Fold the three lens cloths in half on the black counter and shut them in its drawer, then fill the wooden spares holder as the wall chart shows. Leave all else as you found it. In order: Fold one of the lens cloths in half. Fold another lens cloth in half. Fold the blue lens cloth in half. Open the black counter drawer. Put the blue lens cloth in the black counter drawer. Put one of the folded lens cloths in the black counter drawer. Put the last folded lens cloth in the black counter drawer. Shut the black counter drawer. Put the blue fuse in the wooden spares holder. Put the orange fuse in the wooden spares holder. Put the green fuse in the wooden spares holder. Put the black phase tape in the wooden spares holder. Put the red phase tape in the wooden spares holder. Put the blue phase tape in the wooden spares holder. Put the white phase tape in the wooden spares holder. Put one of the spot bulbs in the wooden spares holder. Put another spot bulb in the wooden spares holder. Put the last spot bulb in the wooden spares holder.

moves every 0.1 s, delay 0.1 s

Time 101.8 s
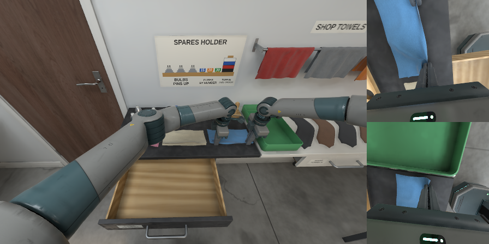C542 R593655380500600507500507400002e635549312 L548655380500600507499507400002e473577334 E500542

R500502498
hold
R500502498499500500500 L498501499500500500504
R500502498499500500504
hold
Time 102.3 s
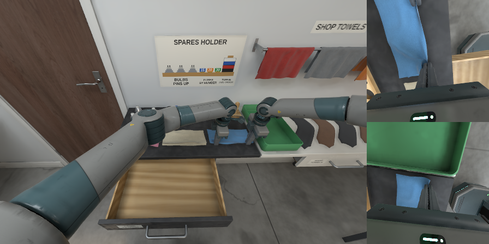C542 R593655380500600508500508400002e635549312 L548655380500600508499508400002e473577334 E500542

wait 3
R500499499 L498498499
R500495499 L498495500
R500488501 L498487501499499500500
R500479502 L498480503
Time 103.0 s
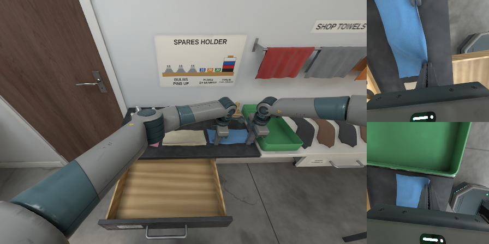C542 R593654380500600507500507400002e635549312 L547654380500600507499507400002e472577334 E500542

R500473503 L498474503
R500471503 L498472503
R500471504 L498471504
R500471505 L498471505
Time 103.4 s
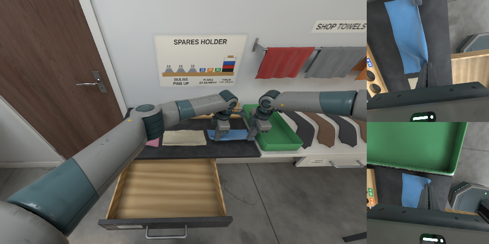C542 R593646381500600507500507400002e636545311 L547646381501600507500507400002e472573335 E500542

R500471505 L498472505
R500470505e497485501 L498471505
R500470505 L498471505
R500471506 L498471505
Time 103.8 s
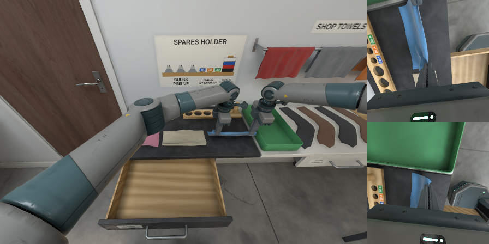C542 R593637383500600507500507400002e636541310 L547637383501600507500507400002e472568336 E500542

R500472506 L498472505
R500474505 L498474505
R500478504 L499479504
R500485502 L498485502
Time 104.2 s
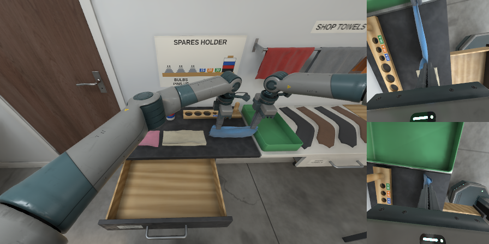C542 R593628386500600507500507400002e635537310 L547628385501600507500507400002e473563336 E500542

R500491501 L498492500
L498495500
hold
hold
